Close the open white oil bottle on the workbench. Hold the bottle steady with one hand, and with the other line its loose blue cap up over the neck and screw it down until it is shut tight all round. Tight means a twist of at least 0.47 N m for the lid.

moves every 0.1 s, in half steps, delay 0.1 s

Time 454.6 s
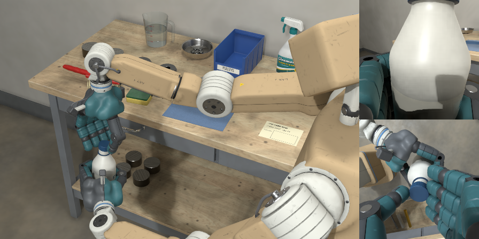C537 R443743550497600491429504570030t500469681i543524683m514525683r486524683l457524683e526697542 L435780560482504598598508518006t500533682i543502669m514502669r486501669l457501669e510748446

R507490499 L488492497497502516500
R508492497 L488490497498502514500
L493486497497500512500
L500488496
hold
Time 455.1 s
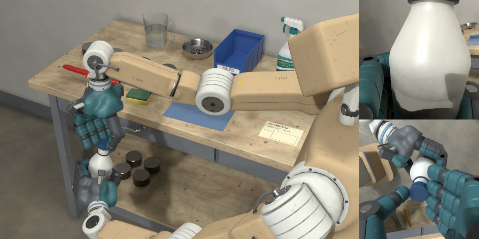C537 R442742551497600491429504570030t500469681i543525683m514525683r486525683l457525683e526696543 L431779561482502598596521517006t500533682i543502669m514502669r486502669l457501669e505743448

hold
hold
L507492499
R507500499
R505502498
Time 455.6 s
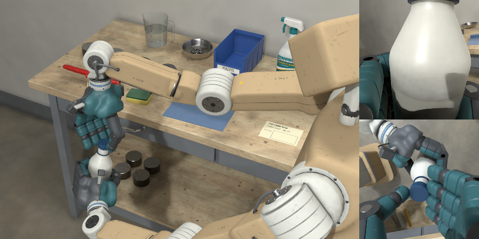C537 R442742551497600491429504570030t500469681i543525683m514525683r486525683l457525683e526696543 L431779561482503598596521517006t500533682i543502669m514502669r486502669l457501669e504743448

R508504497
R509504495
R509506495
R508504497
R508504497
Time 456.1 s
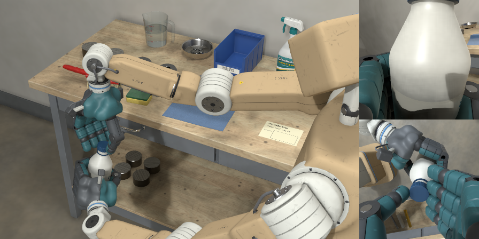C537 R442744550497600491429504570030t500469681i543525683m514525683r486525683l457525683e526695542 L431779561482502598596521517006t500533682i543502669m514502669r486502669l457501669e504743448

R508506497
R509506495 L508490497497500501500
R509504495
R512496497 L509488495498500499500
R512494498
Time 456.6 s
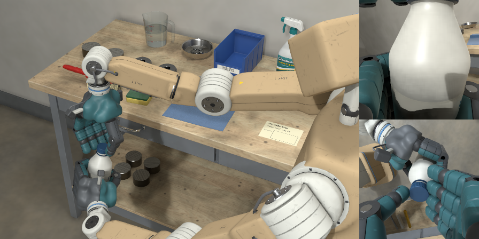C537 R441746550497600491428504570030t500469681i543525683m514525683r486525683l457524683e525695542 L431779560482503598596520517006t500533682i543502669m514502669r486501669l457501669e504743448

R512496498
hold
hold
hold
R510500498i500499500m500499500r500499500l500499500 L511492496497500497500
